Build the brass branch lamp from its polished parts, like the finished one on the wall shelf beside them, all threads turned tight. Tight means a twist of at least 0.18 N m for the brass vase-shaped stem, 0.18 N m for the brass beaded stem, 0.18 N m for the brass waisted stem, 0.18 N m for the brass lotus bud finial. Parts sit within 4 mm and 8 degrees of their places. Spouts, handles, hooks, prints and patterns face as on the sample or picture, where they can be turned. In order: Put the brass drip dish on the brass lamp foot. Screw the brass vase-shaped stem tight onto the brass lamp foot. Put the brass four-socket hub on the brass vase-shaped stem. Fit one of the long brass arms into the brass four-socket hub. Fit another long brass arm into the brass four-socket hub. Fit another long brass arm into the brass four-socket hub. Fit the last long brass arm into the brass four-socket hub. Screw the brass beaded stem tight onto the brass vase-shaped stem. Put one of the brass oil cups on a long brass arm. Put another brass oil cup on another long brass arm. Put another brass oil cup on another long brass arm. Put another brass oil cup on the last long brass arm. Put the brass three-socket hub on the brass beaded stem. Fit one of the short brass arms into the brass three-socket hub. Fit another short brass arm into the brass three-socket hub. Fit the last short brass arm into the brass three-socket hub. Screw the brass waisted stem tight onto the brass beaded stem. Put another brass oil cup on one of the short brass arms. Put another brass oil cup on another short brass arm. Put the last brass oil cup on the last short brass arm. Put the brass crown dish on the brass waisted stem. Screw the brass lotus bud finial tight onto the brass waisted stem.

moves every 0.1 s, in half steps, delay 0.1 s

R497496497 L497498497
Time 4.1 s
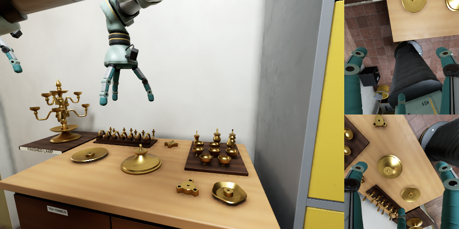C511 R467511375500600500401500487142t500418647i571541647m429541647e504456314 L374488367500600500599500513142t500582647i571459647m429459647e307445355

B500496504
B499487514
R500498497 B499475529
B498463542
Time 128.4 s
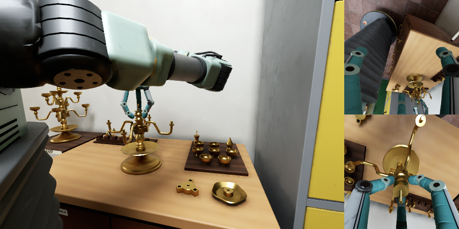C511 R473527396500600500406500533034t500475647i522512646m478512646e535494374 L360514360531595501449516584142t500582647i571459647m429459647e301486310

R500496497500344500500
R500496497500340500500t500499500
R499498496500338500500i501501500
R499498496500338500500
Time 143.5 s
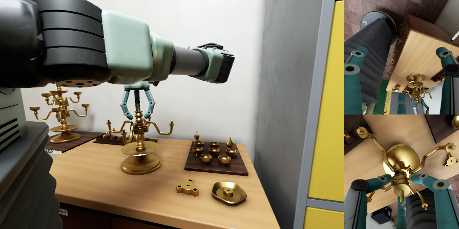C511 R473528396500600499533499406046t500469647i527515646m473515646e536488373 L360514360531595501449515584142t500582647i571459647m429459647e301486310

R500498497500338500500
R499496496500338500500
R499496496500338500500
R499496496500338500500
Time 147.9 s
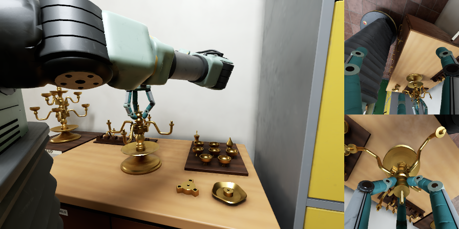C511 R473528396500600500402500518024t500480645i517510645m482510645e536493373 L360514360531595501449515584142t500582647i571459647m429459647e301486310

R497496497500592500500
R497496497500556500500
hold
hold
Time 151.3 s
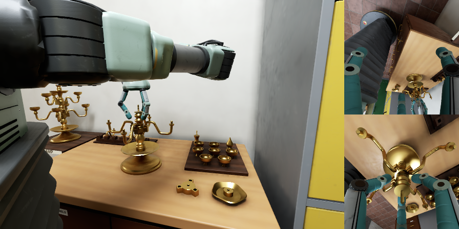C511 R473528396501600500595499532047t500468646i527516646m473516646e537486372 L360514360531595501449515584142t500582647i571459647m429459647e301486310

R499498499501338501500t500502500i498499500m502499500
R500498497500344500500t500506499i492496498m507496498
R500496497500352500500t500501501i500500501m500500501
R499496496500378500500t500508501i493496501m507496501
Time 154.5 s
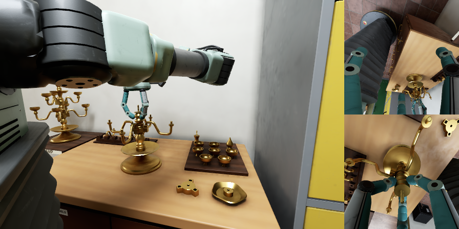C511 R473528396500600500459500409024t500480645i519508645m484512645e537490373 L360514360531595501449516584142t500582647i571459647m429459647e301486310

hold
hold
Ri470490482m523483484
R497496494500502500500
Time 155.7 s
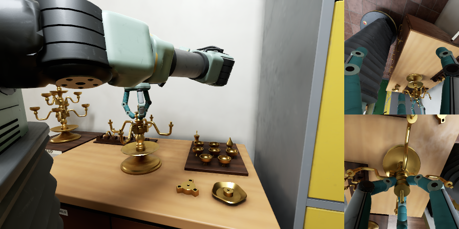C511 R473528396500600500439499421024t500480645i519509645m484511645e536490373 L360514360531595501449515584142t500582647i571459647m429459647e301486310

hold
hold
R499496496500514500500t501520490i469492482m523481484
R499496496500526500500
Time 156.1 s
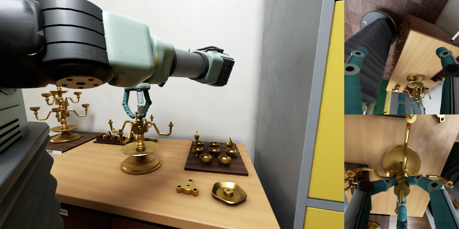C511 R473528396500600500438499422024t500480645i519509645m483511645e536490373 L360514360531595501449515584142t500582647i571459647m429459647e301486310

R499496496500526500500
hold
R499496496500510500500t501520489i468493481m522481483
hold
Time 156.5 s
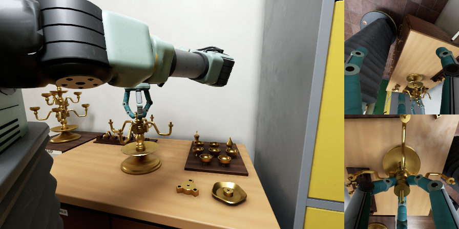C511 R473528396500600500430499428024t500480645i519509645m483511645e536491373 L360514360531595501449515584142t500582647i571459647m429459647e301486310

hold
hold
R497496494500512500500
R497496494500520500500
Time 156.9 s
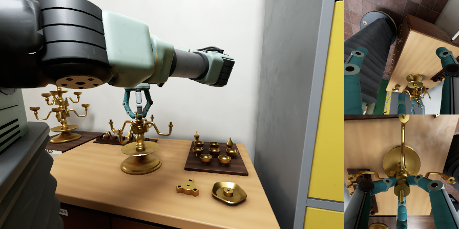C511 R473528396500600500429499429024t500480645i518509645m483511645e536491373 L360514360531595501449516584142t500582647i571459647m429459647e301486310

R497496494500520500500
Rt501520490i467494481m522480483
hold
hold
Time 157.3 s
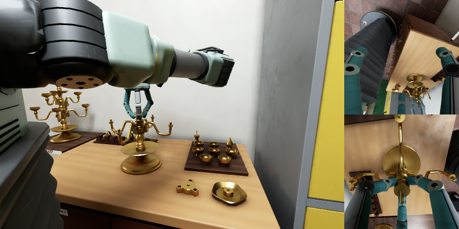C511 R473528396499600500424499435024t500480645i519509645m483511645e536491373 L360514360531595501449516584142t500582647i571459647m429459647e301486310

hold
R497496494500508500500
R499496496500512500500
R499496496500512500500t501520490i467495481m521479483
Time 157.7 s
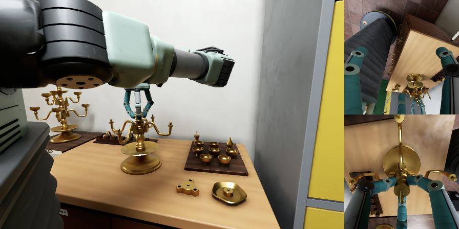C511 R473528396499600500423499436024t500480645i518509645m483511645e536491373 L360514360531595501449515584142t500582647i571459647m429459647e301486310

R497496494500510500500
hold
hold
Rt501520490i466496481
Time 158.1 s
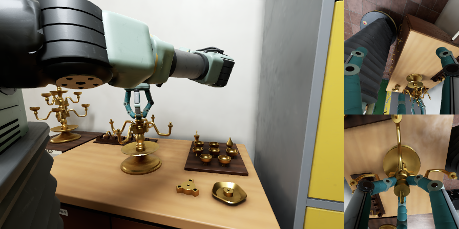C511 R473528396499600500420499440024t500480645i518509645m483511645e536491373 L360514360531595501449516584142t500582647i571459647m429459647e301486310

Rt501520490m521478483
Rt501520490
Rt501520490
R499496496500508500500t501520490
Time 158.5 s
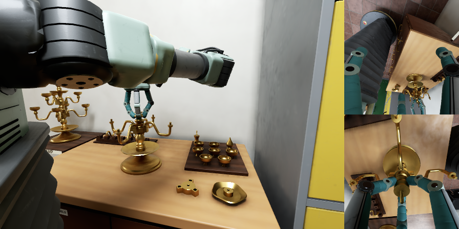C511 R473528396499600500420499440024t500480645i518509645m483511645e536491373 L360514360531595501449515584142t500582647i571459647m429459647e301486310

R499496496500512500500t501520490
R499496496500514500500t501520490
Rt501520490i466497481
Rt501520490
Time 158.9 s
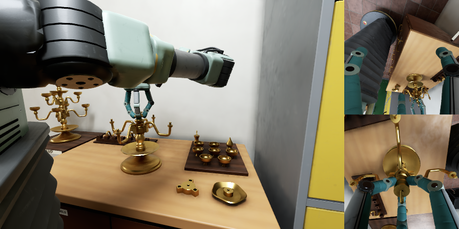C511 R473528396500600500418499442024t500480645i518509645m483511645e536491373 L360514360531595501449515584142t500582647i571459647m429459647e301486310

Rt501520490
Rt501520490
Rt501520490
Rt501520490
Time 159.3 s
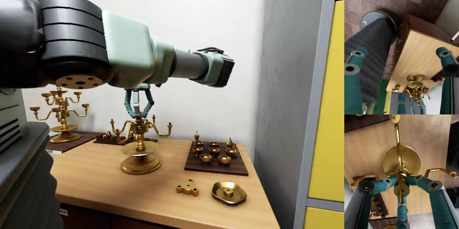C511 R473528396500600500417499444024t500480645i518509645m483511645e536491373 L360514360531595501449515584142t500582647i571459647m429459647e301486310

Rt502520490
R497496497500508500500t502520490
R497496497500512500500t502520490
R497496497500514500500t502520490i466497481
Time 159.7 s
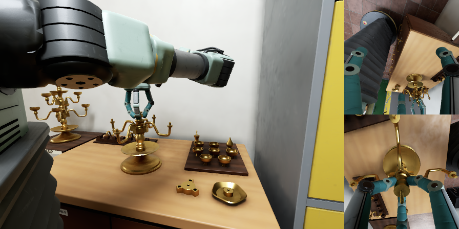C511 R473528396500600500417499444024t500480645i518509645m483511645e536491373 L360514360531595501449515584142t500582647i571459647m429459647e301486310

Rt502520490
Rt502520490m521477483
Rt502520490
Rt502520490i466498481
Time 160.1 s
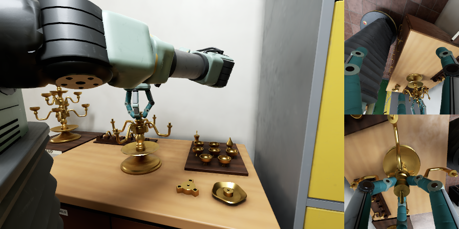C511 R473528396500600500414499448024t500480645i518509645m483511645e536491373 L360514360531595501449515584142t500582647i571459647m429459647e301486310

Rt502520490
Rt502520490
Rt502520490
Rt502520489m521477482
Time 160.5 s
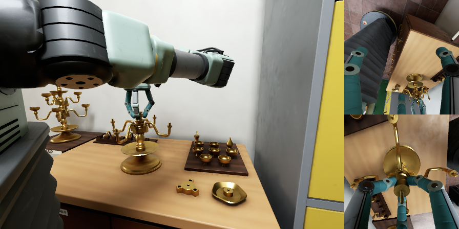C511 R473528396500600500414499448024t500480645i518509645m483511645e536491373 L360514360531595501449515584142t500582647i571459647m429459647e301486310

Rt502520489i465498480
R497496497500508500500t502520490
R497496497500512500500t502520490
R497496497500514500500t502520490
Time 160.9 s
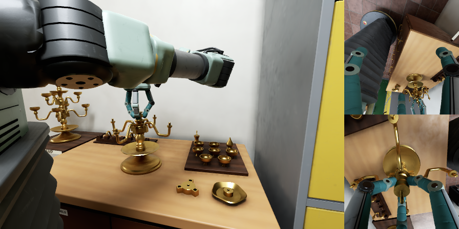C511 R474528396500600500414499449024t500480645i518510645m483511645e536491373 L360514360531595501449515584142t500582647i571459647m429459647e301486310

Rt502520490
Rt502520490
Rt502520490
Rt502520490i465499480
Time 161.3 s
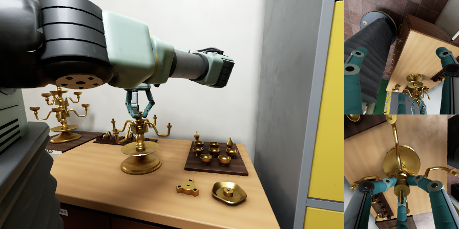C511 R474528396500600499412499453024t500480645i518510645m483511645e536491373 L360514360531595501449515584142t500582647i571459647m429459647e301486310

Rt502520490
Rt502520490
Rt502520490
Rt502520490
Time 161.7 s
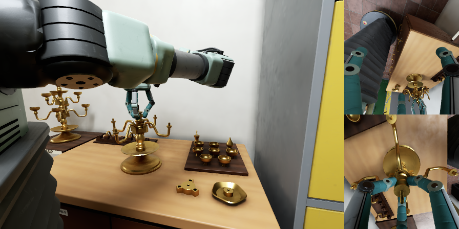C511 R474528396500600499412499453024t500480645i518510645m483511645e536491373 L360514360531595501449515584142t500582647i571459647m429459647e301486310

Rt501515493i472496485m519485487
Rt500505498i491498497m506493497
R496496496500502500500t500499500i501500500m499500500
Rt500498500i501502500m498501500
R499496496t500498500i502503500m497501500
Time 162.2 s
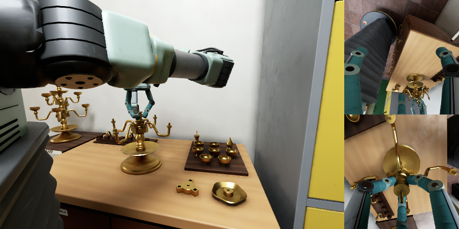C511 R473528396500600499412499453028t500478646i520509646m482511646e536491373 L360514360531595501449515584142t500582647i571459647m429459647e301486310

R500490497
R500482497t500499499
R500462497t500500499
R499442496
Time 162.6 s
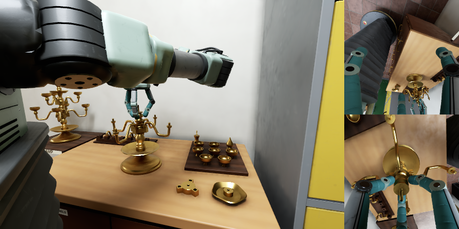C511 R473527396500600499411499454032t500476646i521512646m479512646e536491374 L360514360531595501449516584142t500582647i571459647m429459647e301486310

R499428496t500499500i501501500m498501500
R499424496t500498501
R499434496t500498501i502501500e485464511
R500450497i501501501m499501501e493470507
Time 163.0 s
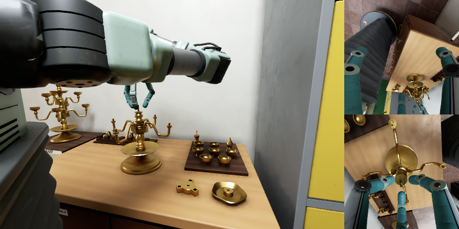C511 R473517396499600499411499454035t500475646i522512646m478513646e534488375 L360514360531595501449515584142t500582647i571459647m429459647e301486310

R500470497m499500501e497478503
Rt500499500
hold
hold
